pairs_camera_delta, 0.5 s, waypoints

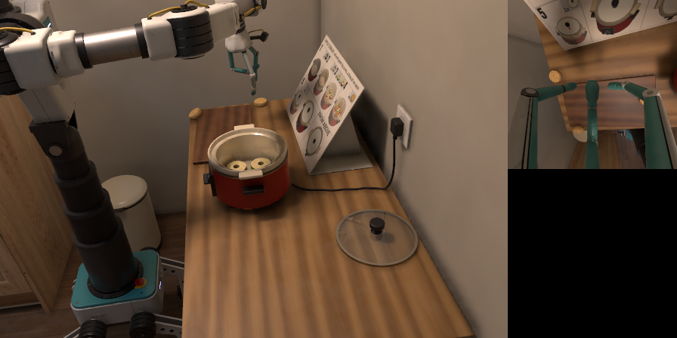R -21 -275 1481, 16 70 70, -56 65 -52, 73, tips 0 -42 200, 36 21 200, 38 -22 122. Camera 807, -9 -81 -58

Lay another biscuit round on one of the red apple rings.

position x=+8 y=-5 z=+95 rotation rx=+0.8 ry=-18.8 rz=-31.3 grip=+1 thumb thumb_x=+0 thumb_y=+0 thumb_z=+0 index index_x=+0 index_y=+0 index_z=+0 middle middle_x=+0 middle_y=+1 middle_z=+0
